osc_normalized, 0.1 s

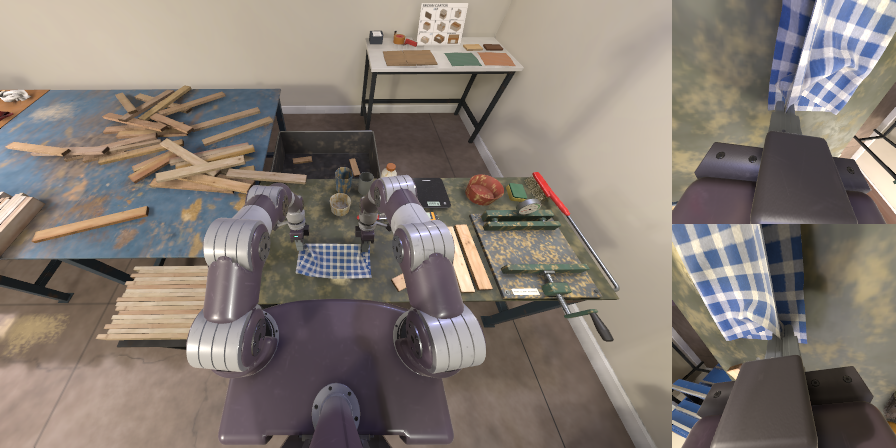R 444 -124 823, -31 -1 -95, 95 2 -31, 4. L 450 153 824, -30 0 -95, -95 -1 30, 2. Base. Head 0 57. Camera 14 0 1690, 54 0 -84, 0 -100 0

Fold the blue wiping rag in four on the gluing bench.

[-0.004, 0.004, -0.020, 0.000, -0.010, 0.000, 1.00, -0.008, 0.000, -0.015, -0.001, -0.013, 0.000, 0.98, 0.000, 0.000, 0.000, 0.000, 0.000]
